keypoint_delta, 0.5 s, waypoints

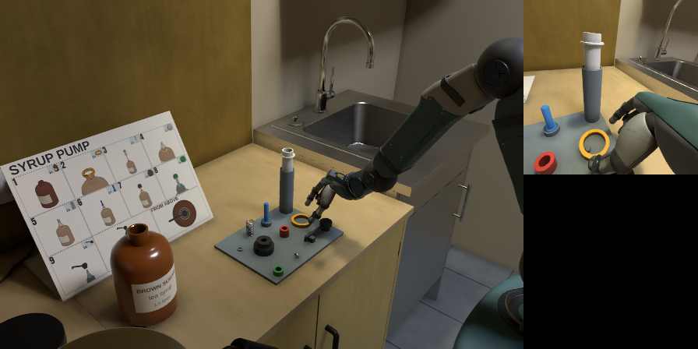R 126 654 1012, -57 82 -2, -2 0 100, 41, tips 15 8 124, 15 86 125, 6 44 74. Camera 1500, 0 48 88, 100 0 0

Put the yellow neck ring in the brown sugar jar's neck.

R483524501501500508499500483t500507500i500491500m500500499
